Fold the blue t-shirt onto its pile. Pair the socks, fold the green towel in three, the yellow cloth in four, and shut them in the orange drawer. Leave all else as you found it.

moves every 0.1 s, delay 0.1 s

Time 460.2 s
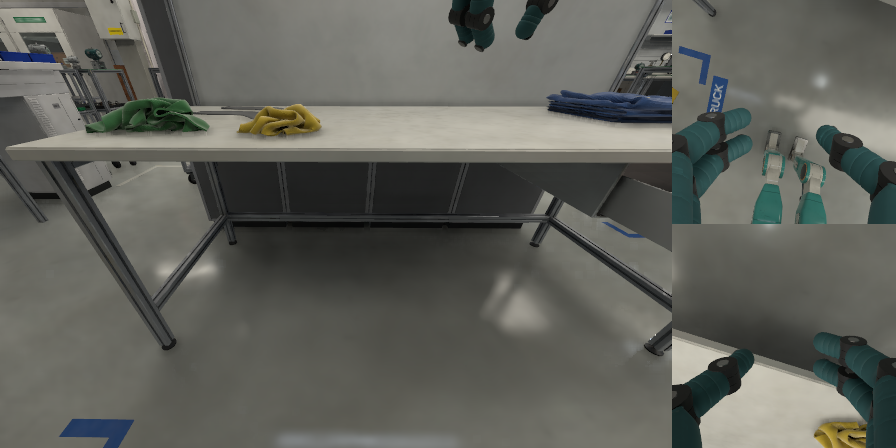C532 R538487327504597525404511473045t500468646i512530647m488531647e605447292 L450479321500599516598497519050t500534646i512467647m488467647e385444285 E500532

R494479490496517506500 L495496502501512502500
R494481489495516506500 L495498501501511501500
R495482489496515505500e497487498 L495498500501510501500
R497489493497510503500e499488497 L497498500501506501500e497495496
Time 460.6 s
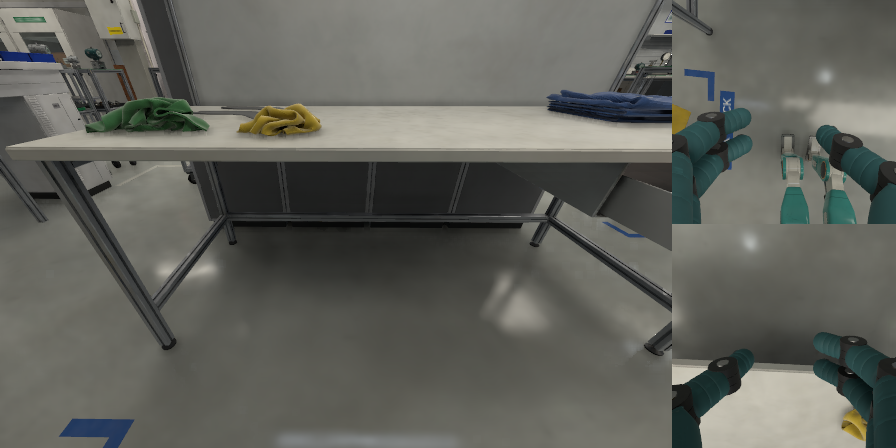C532 R535479323501598519400502494045t500468646i512530647m488531647e603444292 L448477322500599517600499503050t500534646i512467647m488467647e383444284 E500532

hold
hold
hold
hold
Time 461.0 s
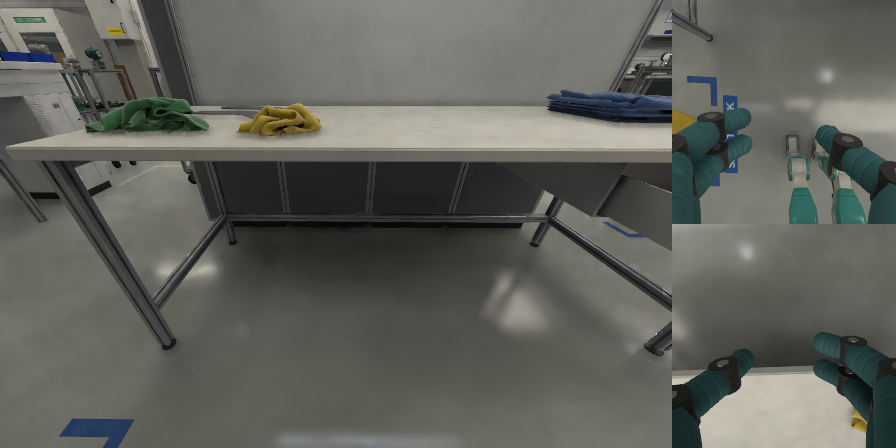C532 R535477322500599517400500500045t500468646i512530647m488531647e603440291 L447477322500598517600500500050t500534646i512467647m488467647e383443283 E500532

hold
B501501500
B505503500
B511507500
B517511500
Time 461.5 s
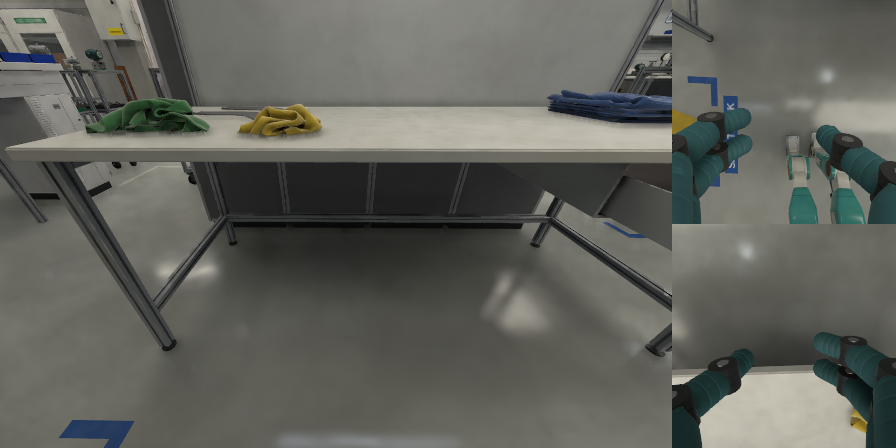C532 R535477321500599517400500500045t500468646i512530647m488531647e603440291 L447477322500598518600500500050t500534646i512467647m488467647e383443283 E500532

B522514500
B527517499
B532520499
B536524499
